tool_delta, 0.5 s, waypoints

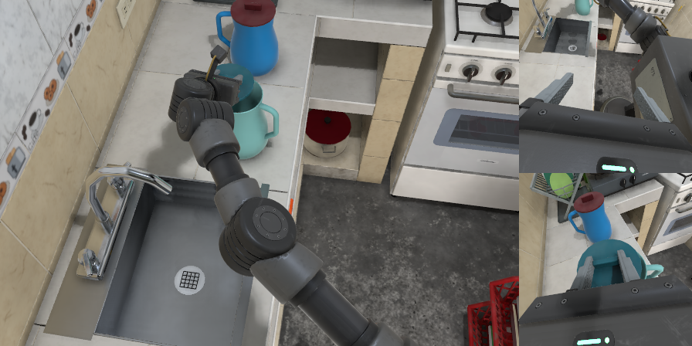R -89 870 812, 27 54 80, 95 -1 -32, 43. L -47 744 -145, 20 58 79, 95 7 -29, 110. Camera 1482, -2 84 54, 100 2 0

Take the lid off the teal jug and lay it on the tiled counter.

R481388480556500464490 L500499500
